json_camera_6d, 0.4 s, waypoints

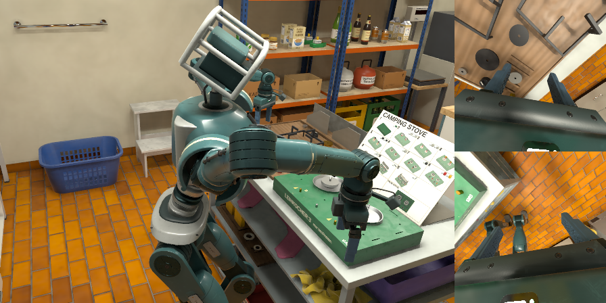R 288 217 986, -4 89 45, -9 45 -89, 110. L 162 -139 1844, -4 89 45, -66 31 -68, 69. Base. Camera 1662, 4 -89 -45
{"right": {"position": [0.288, 0.217, 0.986], "rotation": [0.995, 0.078, -0.060, -0.088, 0.447, -0.890], "gripper": 0.110}, "left": {"position": [0.162, -0.139, 1.844], "rotation": [0.746, 0.327, -0.580, -0.665, 0.312, -0.679], "gripper": 0.069}, "base": [0.000, 0.000, 0.000]}

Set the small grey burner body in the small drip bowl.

{"right": {"position": [0.288, 0.216, 0.986], "rotation": [0.995, 0.078, -0.060, -0.089, 0.447, -0.890], "gripper": 0.110}, "left": {"position": [0.122, -0.139, 1.927], "rotation": [0.603, 0.386, -0.698, -0.796, 0.242, -0.555], "gripper": 0.069}, "base": [0.000, 0.000, 0.000]}
